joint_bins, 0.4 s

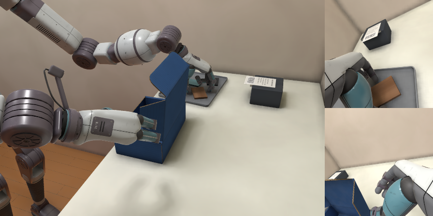R joints 95 35 -88 81 103 -24 34, 846 37 986, -16 75 -64, 98 22 1, 34, tips 22 30 153, 30 85 155, 6 85 154. L joints 41 30 3 87 9 -77 33, 759 552 821, 1 0 -100, -80 -61 -1, 43, tips 20 -15 149, 21 -102 151, 9 -54 93. Torso joints 496. Base. Camera 1195 -364 1370, -48 70 -53, 84 54 -5

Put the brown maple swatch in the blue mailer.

128 128 128 128 128 128 128 72 128 128 128 128 128 128 128 128 128 127 127 128 126 127 131 128 76 131 126 120 129 133 121 128 128 128 128 128 128 128
